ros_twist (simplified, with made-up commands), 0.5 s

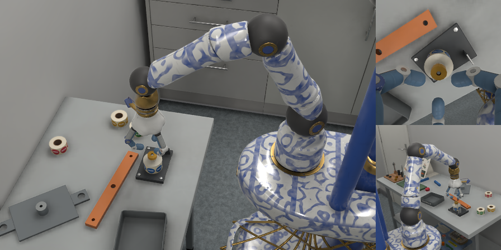R 479 111 103, 0 0 -100, -92 -39 0, 38, tips 0 -27 133, 23 14 132, -23 13 132. Base. Camera 171 975 1152, 15 -67 -73, -98 -21 -1

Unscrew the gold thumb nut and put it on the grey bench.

twist: {linear: {x: 0.000, y: -0.001, z: -0.077}, angular: {x: 0.00, y: 0.00, z: -0.04}}
gripper: {position: 0.038}
thumb: {thumb_x: 0.000, thumb_y: 0.000, thumb_z: 0.000}
index: {index_x: 0.000, index_y: 0.000, index_z: 0.000}
middle: {middle_x: 0.000, middle_y: 0.000, middle_z: 0.000}
cmd_vel: {linear: {x: 0.000, y: 0.000}, angular: {z: 0.000}}
